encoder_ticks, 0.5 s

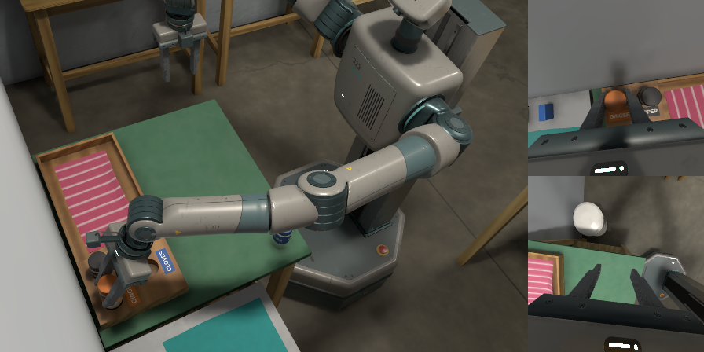R joints 122 53 -106 112 -70 91 -33, 533 -300 168, 1 0 -100, -100 0 -1, 70. L joints 102 11 -114 38 104 -64 26, 923 181 97, 42 0 -91, -1 -100 0, 43. Torso joints 553. Camera 966 669 1212, -37 -45 -81, -86 48 13
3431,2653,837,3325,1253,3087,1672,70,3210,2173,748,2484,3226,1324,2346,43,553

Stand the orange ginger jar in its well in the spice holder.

3431,2653,837,3325,1253,3087,1672,70,3193,2178,748,2497,3212,1343,2358,33,553
